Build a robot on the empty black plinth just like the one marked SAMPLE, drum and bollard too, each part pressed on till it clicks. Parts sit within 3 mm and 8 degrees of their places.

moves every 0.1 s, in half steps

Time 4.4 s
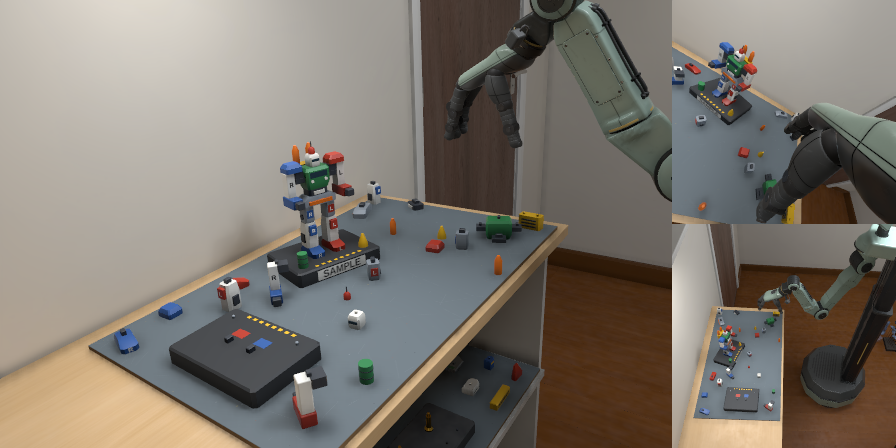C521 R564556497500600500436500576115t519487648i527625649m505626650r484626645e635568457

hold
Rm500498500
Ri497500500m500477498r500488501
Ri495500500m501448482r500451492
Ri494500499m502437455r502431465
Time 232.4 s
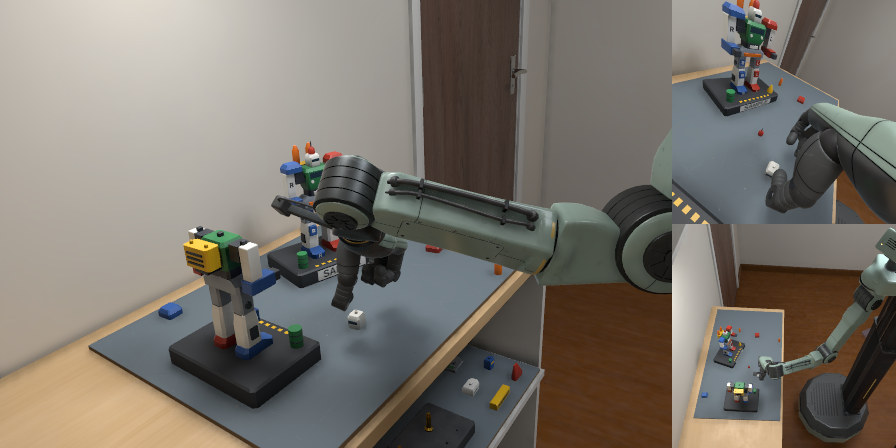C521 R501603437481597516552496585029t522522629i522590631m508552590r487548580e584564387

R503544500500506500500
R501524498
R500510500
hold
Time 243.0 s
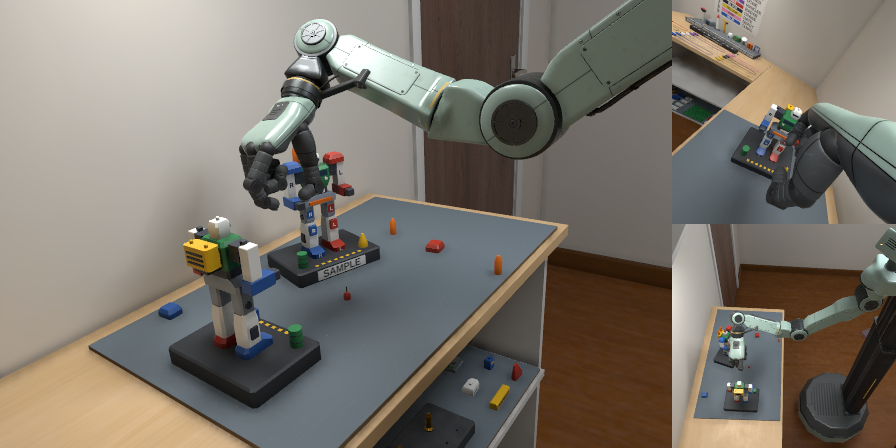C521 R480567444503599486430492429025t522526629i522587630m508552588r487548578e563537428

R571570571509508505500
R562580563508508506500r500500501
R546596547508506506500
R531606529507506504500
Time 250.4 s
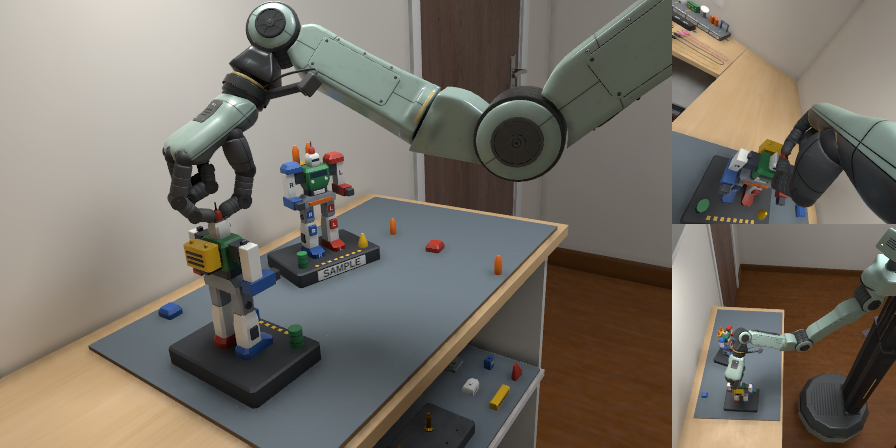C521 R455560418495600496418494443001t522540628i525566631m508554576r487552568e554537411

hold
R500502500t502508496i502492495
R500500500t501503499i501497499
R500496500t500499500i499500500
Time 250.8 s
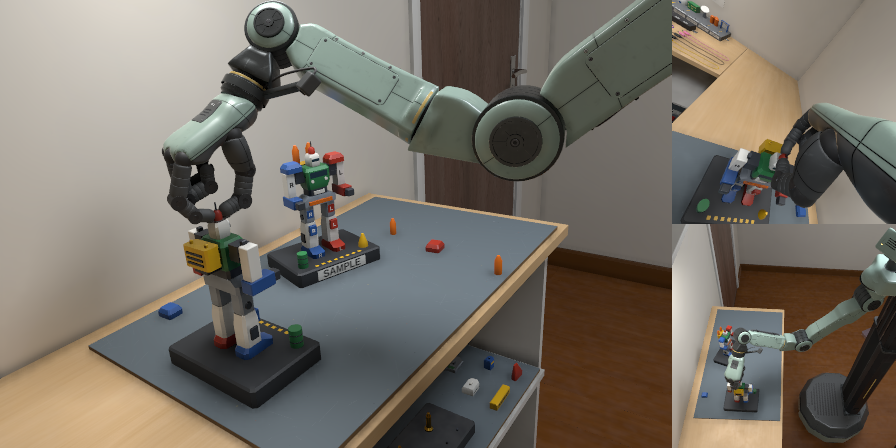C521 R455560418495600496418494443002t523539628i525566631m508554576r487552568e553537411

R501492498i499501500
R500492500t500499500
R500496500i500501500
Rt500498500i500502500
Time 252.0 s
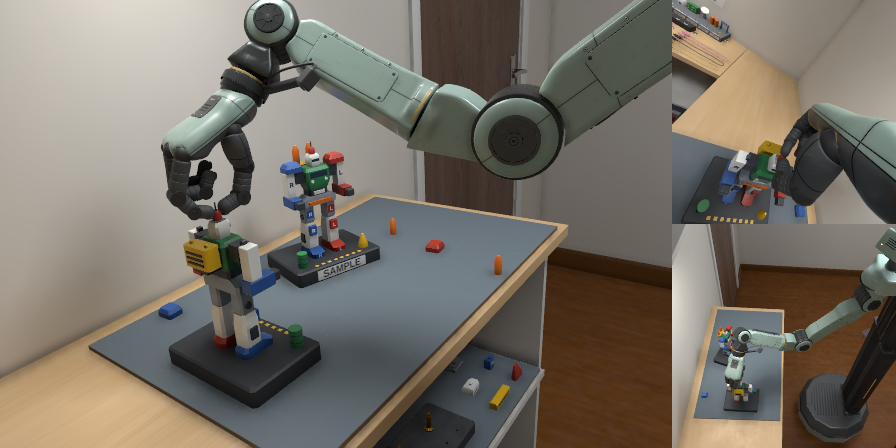C521 R455558418495600496418494443000t522540629i525566631m508552590r487548580e553537411

Rt500505498i500495498m500500497r500500497
Ri501495498m500500496r500500497
Rt501506498i501494497m500500496r500500497
Rm500500496r500501497
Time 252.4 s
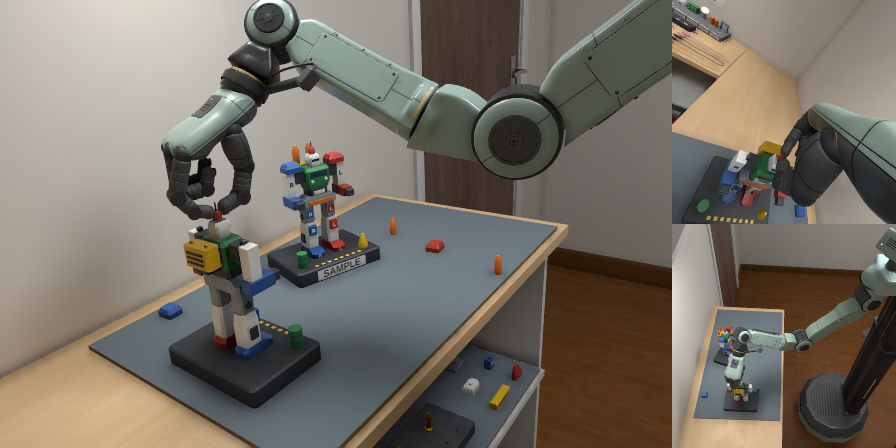C521 R455558418495600496418494443000t522540629i525566631m508552585r487548576e553537411

Rt501507497i501493496m500500497r500501497
Rt501508497m500500496r500500497
Ri502492496m500500496r500501497
R500504500t501509496r500501497
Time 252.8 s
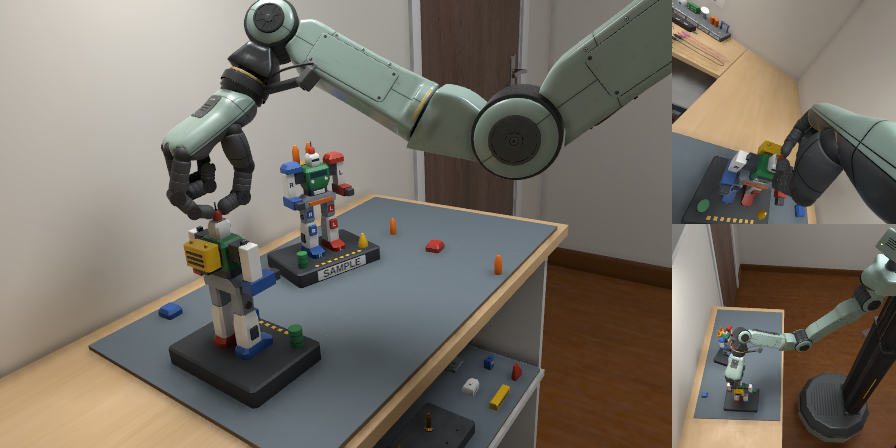C521 R455558418495600496418494443000t522540629i525566631m508553580r487550572e553537411

R500510500i502491495m500501498
R500520500t501510496
R500524500t501510495i501490494r500501499
R500528500t501511495
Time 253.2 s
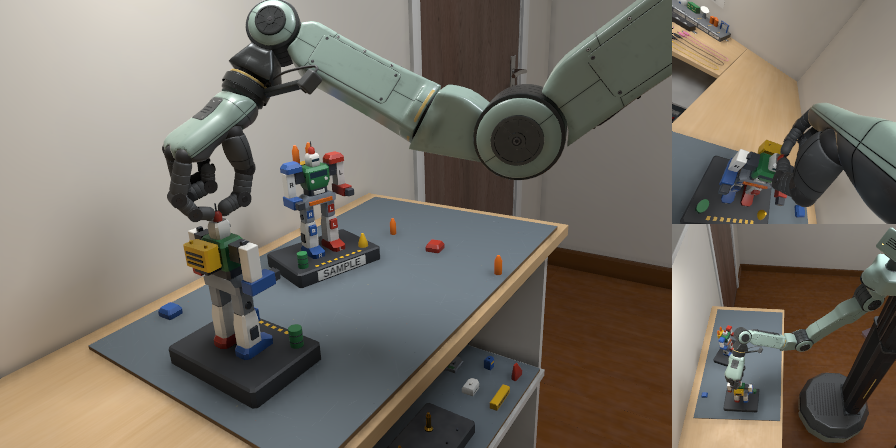C521 R455559418495600496418494443001t522540628i525566630m508554578r487551570e553537411

hold
Rt502512496i502488495m500500499r500500499
R500514500
R500506500
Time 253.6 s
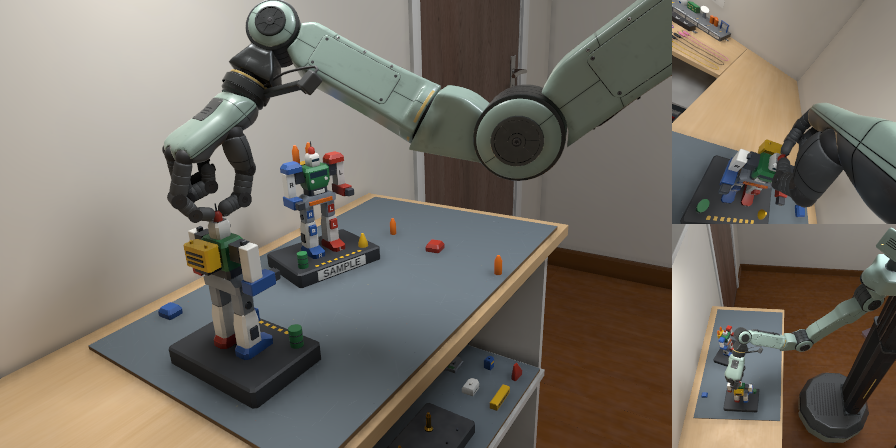C521 R456559418495600497418494443000t522540628i526566631m508554577r487551569e553537411

R500500500t502513495i502488494m500500499r500501499
R500496500
R500496500
hold
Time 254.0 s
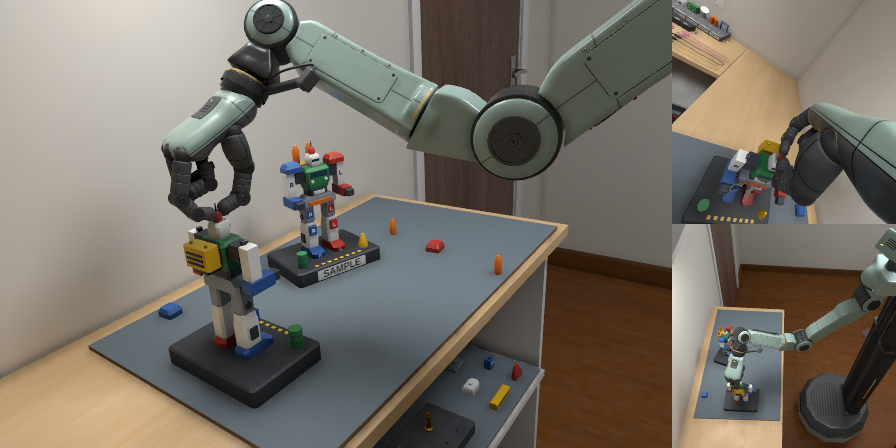C521 R455559418495600496418494443000t523541629i528566632m508554577r487552568e553537412

hold
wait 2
R500496497
hold
R501496498
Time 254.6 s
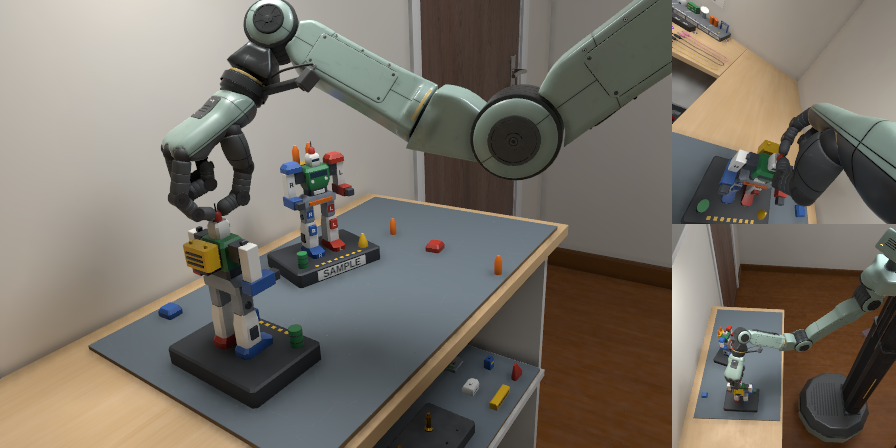C521 R455559418495600496418494443000t523541629i528566632m508554577r487552568e553537411

hold
hold
Rt501507497i499493496
R501494498t501500500i500499500
Rt500499500i500501500
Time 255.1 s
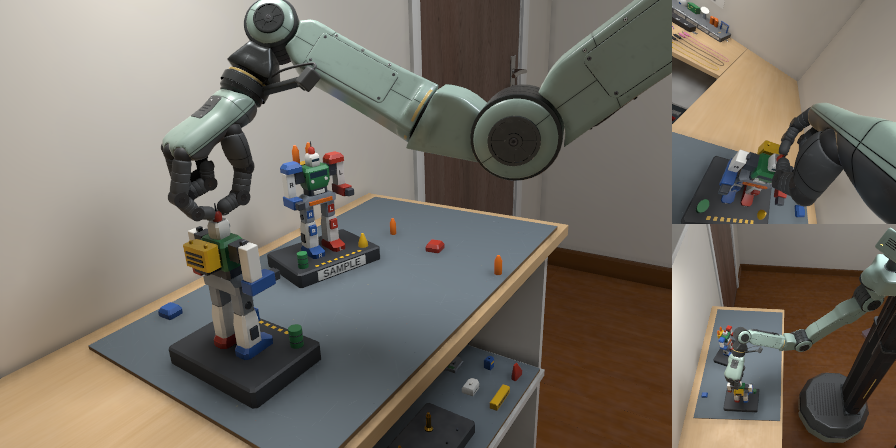C521 R455558418495600496418494443000t522541629i528565632m508554577r487552568e553537411

R500494500
R500488500t500499500i500502500
R506480502t500498500i500503500m500500501r500499501
R528468513500502500500t500495499i498508499m500499506r500498505
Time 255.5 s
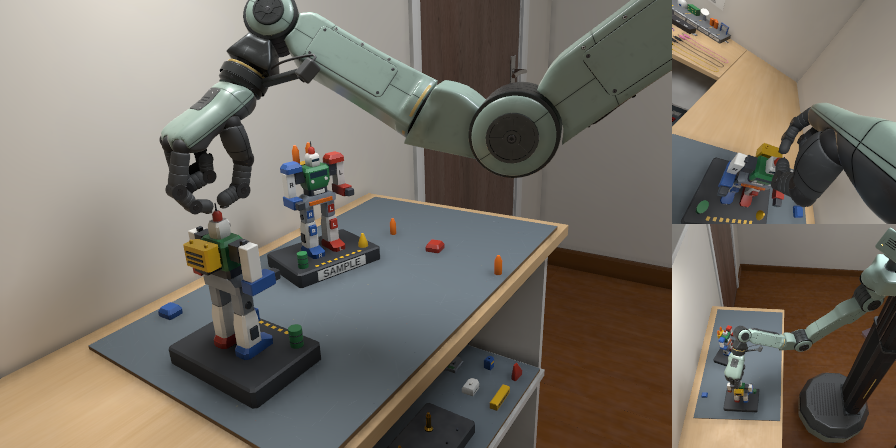C521 R456555418495600496418494443002t523539629i528568632m508554577r487552568e553536412

R555466528500506500500t500493500i498510499m500500507r500499506
R581492540500510500500t500491500i497511499m500500507r500499507
R598522549500514500500t500490501i497510500m500500507r500499506
R603538551498516499500t499490500i496510499r500498505
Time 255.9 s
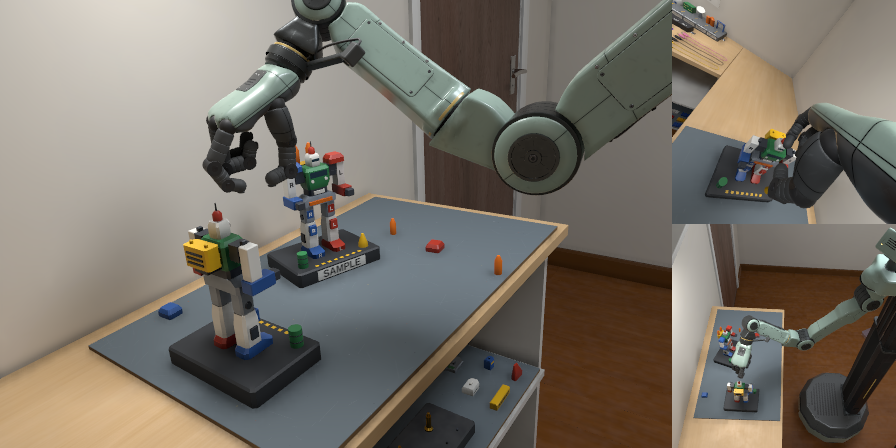C521 R472553426494600497414493449019t523529629i525581631m508553586r487550577e563545414

R602542550498516499500t499494500
R600542549500518497500t500498500i499503500m500500501
R600542549500520497500t500501500
R600542549500520497500
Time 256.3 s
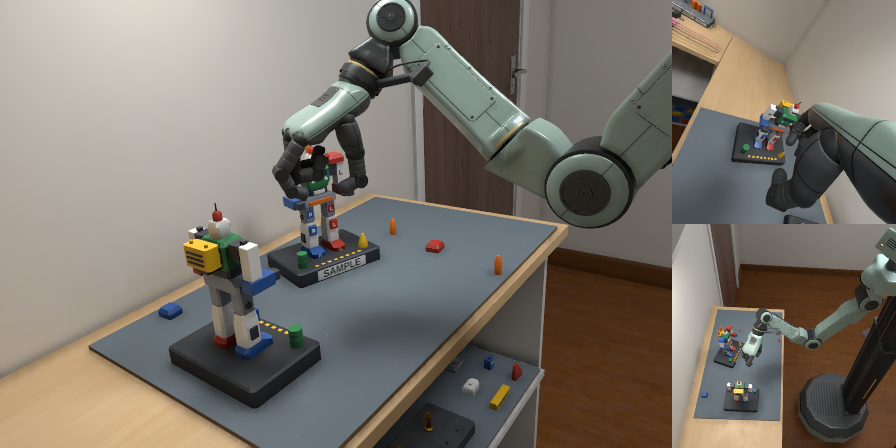C521 R494562437493600498408493462027t522524629i522587630m508553589r487548579e581557414

R602542550500520497500
R600540549498522499500
R600540549498522499500
R600540549501520498500
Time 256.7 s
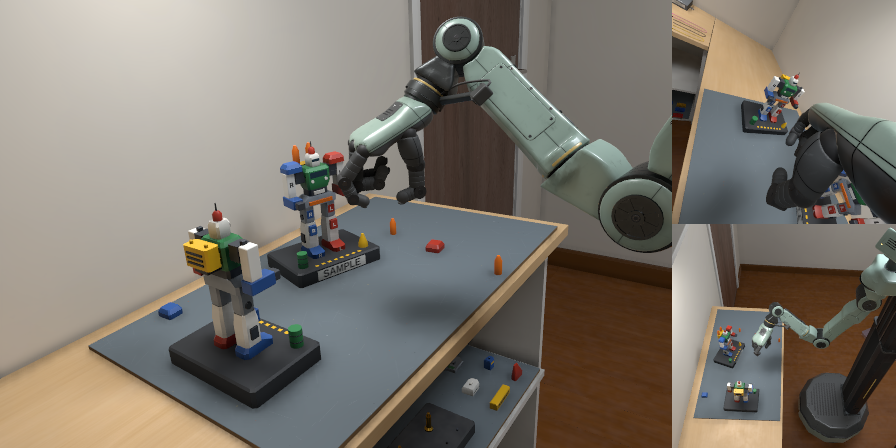C521 R513570447493600498403492475026t522525629i522587631m508553589r487548579e597565410

R600540549501520498500
R600542549500522497500
R599542550500520497500
R601542551501518498500
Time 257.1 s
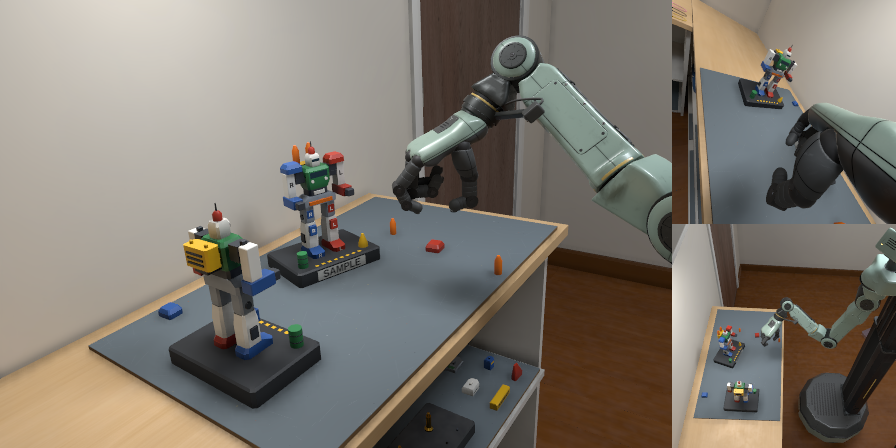C521 R538579460492600499401492493026t522525629i522587631m508553589r487548579e611569405

R600542549501518498500
R597550546500516497500
R589560544500514497500
R568568534501512498500
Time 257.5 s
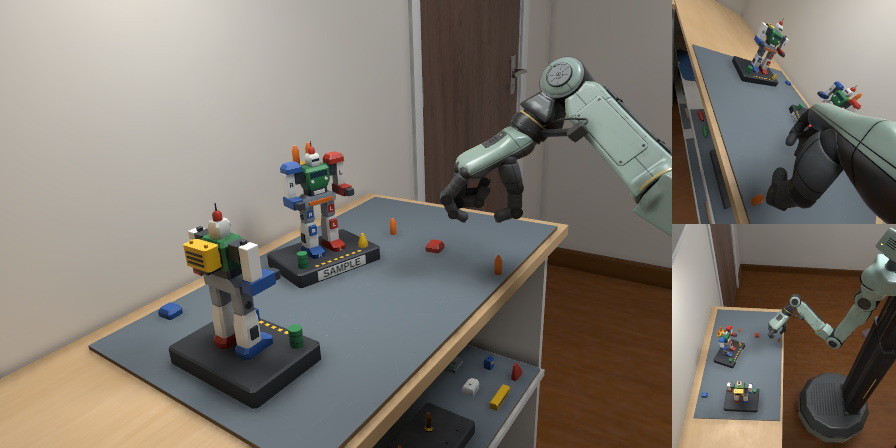C521 R559590470492600499400492505026t522525629i522587631m508553589r487548579e619571400

R546572523503508497500
R527564512
R512546505501502498500
R504528501
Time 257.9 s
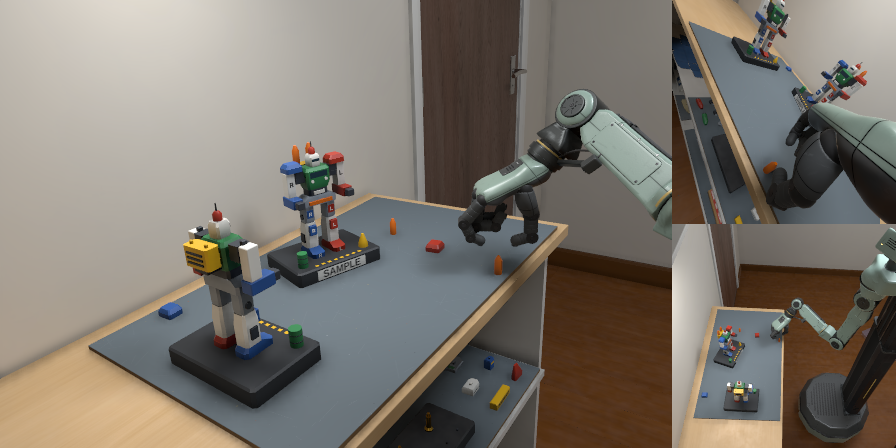C521 R565603474493600500401493508026t522525629i522587631m508553589r487548579e621572396

R502512501
hold
R500500500
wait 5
R500502500
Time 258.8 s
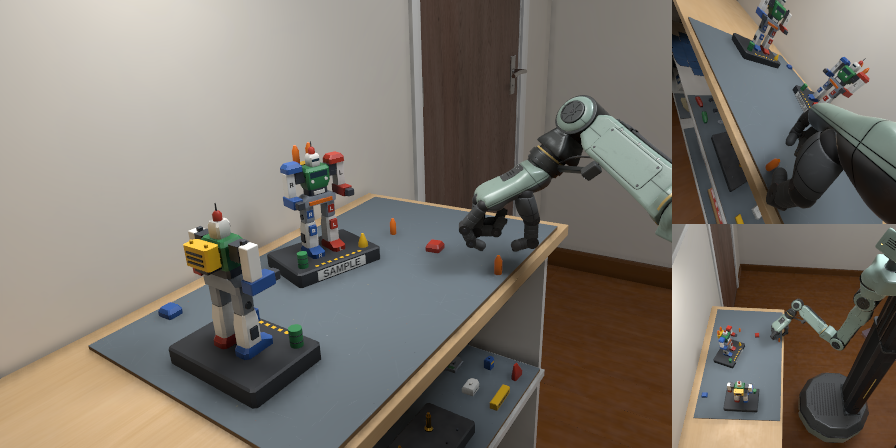C521 R566605474493600501401493509026t522525629i522587631m508553589r487548579e622572395

hold
hold
hold
R500512500t500504500i500496500
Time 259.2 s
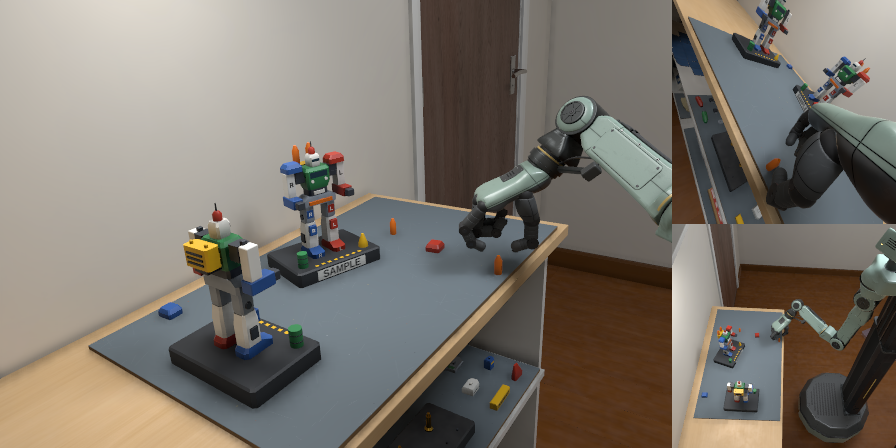C521 R566605474493600501401493509026t522525629i522587631m508553589r487548579e622572395

R498526499t500505500i500495500
R498534499t500505500i500495500
R500534500i500495500
R500524500t500502500i500495500
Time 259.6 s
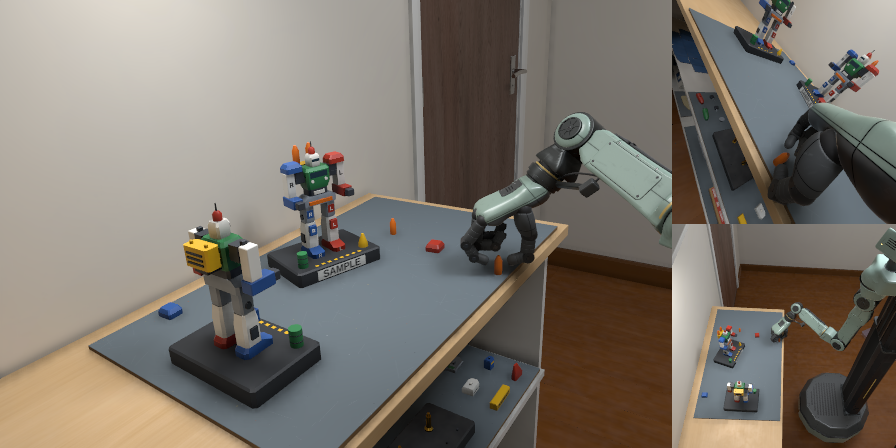C521 R565612474493600500401493509018t522530629i523581631m508553589r487548579e622572394

R501514498t500502500i501495500
R501506498t500503500i500495500
Rt500503500i500495500
Rt500504500i501495500
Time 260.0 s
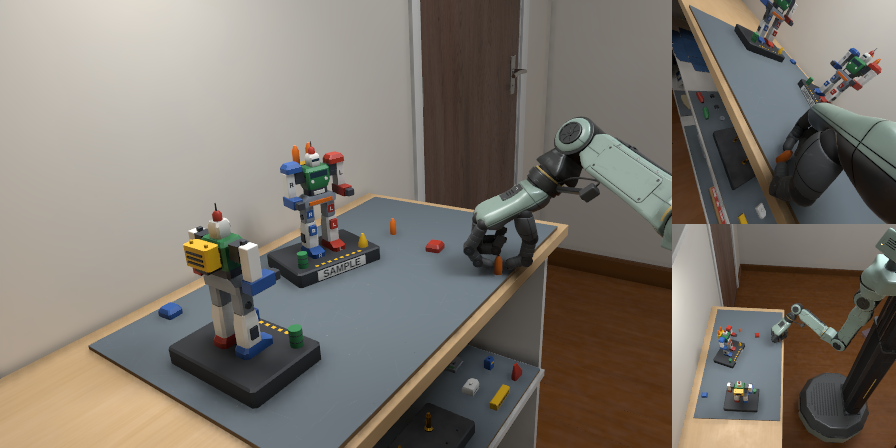C521 R566614474493600501401493509011t522533629i524575631m508553589r487548579e622572394

Rt500504500i501495500
Rt500504499i501495500
Rt500503499i500495500
Rt500503500i500495500
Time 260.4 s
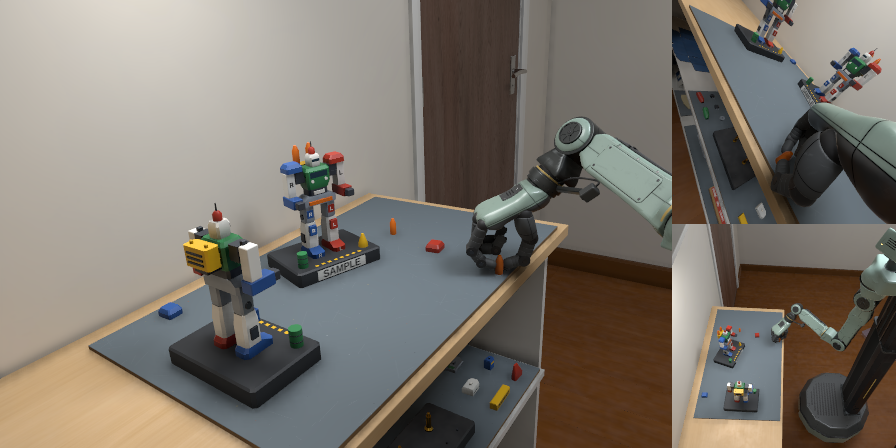C521 R566614474493600501401493509003t522538629i524568631m508553589r487548579e622572394

R500502500t500500499i500498498
Rt501505497i501495496m500500497r500501498
R500502500t501509495i502491494m500500496r500500496
Rt501510495i502491495m500500496
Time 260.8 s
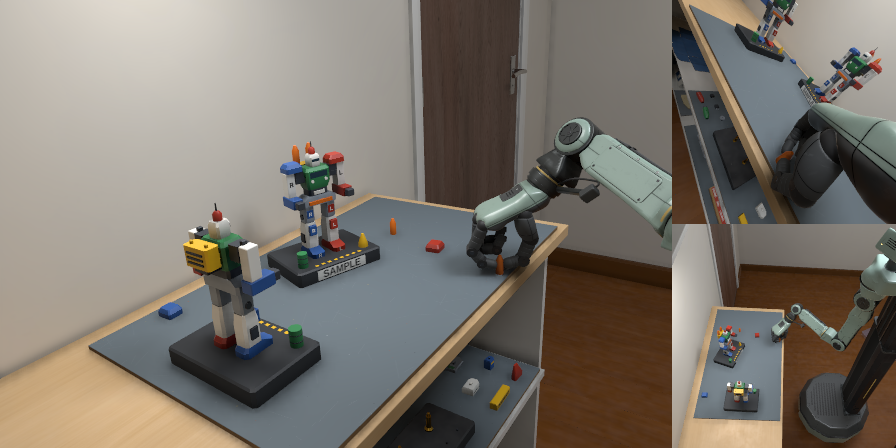C521 R566614474493600501401493509002t522539627i525567630m508553586r487549577e622572394

Rt501511496i502489495m500500496r500500497
Rm500500496r500500497
Rm500500496r500500497
Rm500500496r500501497
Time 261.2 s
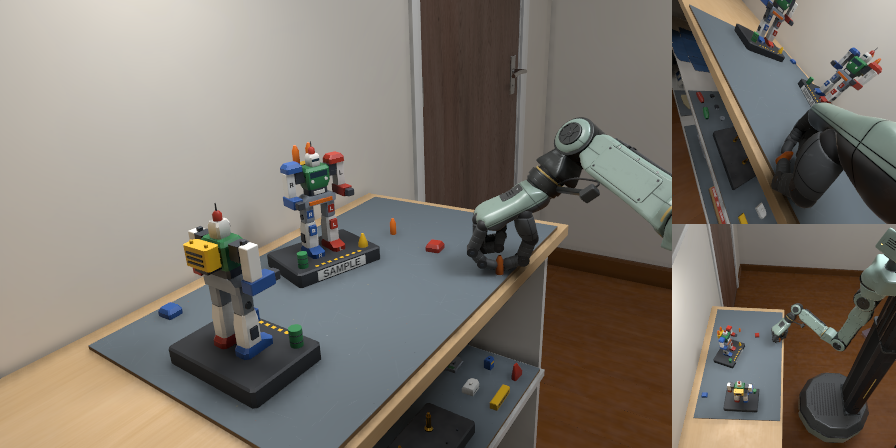C521 R566614474493600501401493509001t522539628i525567630m508553581r487548573e622572394

R500488500m500500496r500501497
R497470500
R487438494m500501497r500501497
R475410486
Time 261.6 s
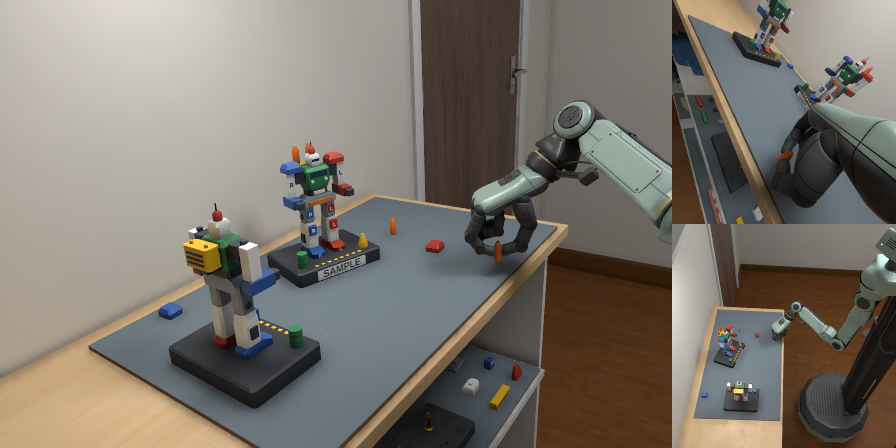C521 R564604473493600501401493509002t522539628i525567631m508554576r487550569e622572394

R451406474
R430414462500502500500r500502499
R419426450
R413436442499502502500
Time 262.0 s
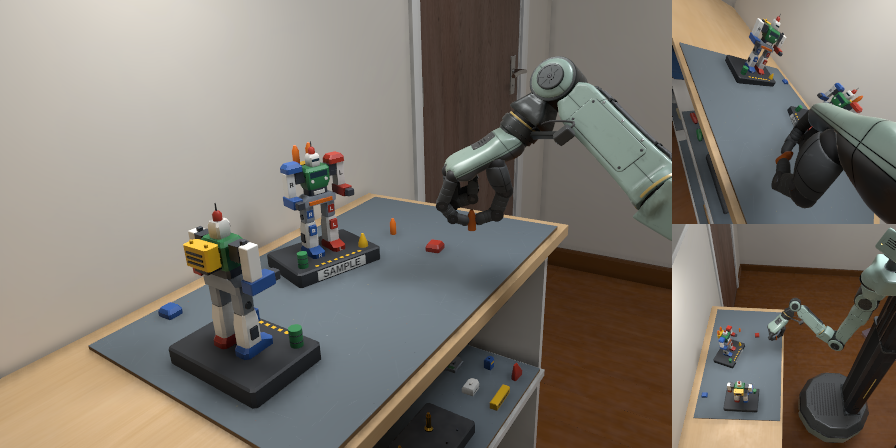C521 R551588465494600502401494510002t522539628i525567631m508554576r487552568e618571397

R414440437
R417440434499502502500
R413442439
R407446449499502502500
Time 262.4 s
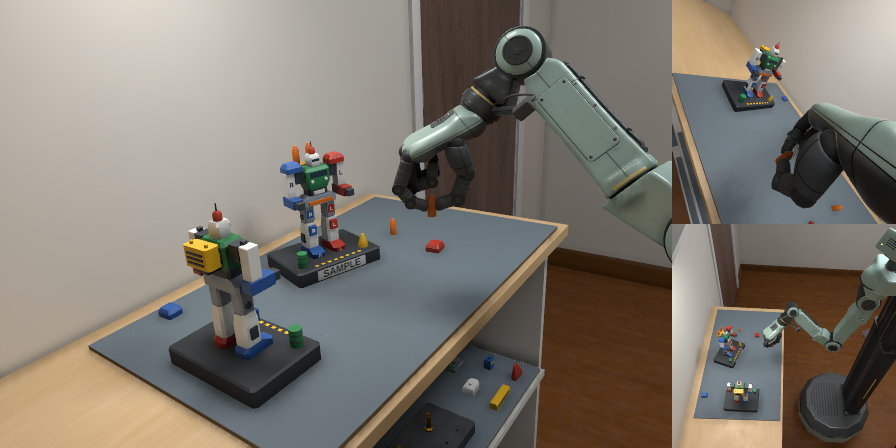C521 R529573449494600502401494512002t522539628i525567631m508554576r487552568e611570399

R397452460499502502500
R391456471499502502500
R387460475499502502500
R386462477
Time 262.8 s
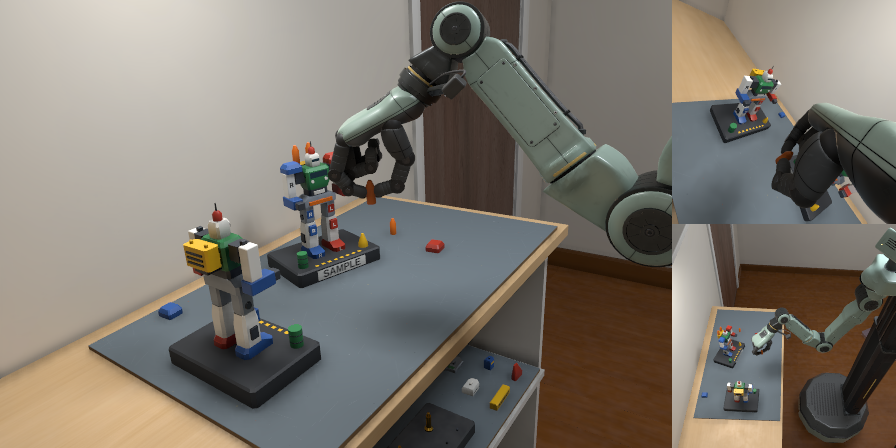C521 R508564443494600501401494514002t522539628i525567631m508554576r487552568e594565404

R387464472500502503500
R388464468
R391466462502502501500
R393466459502502501500
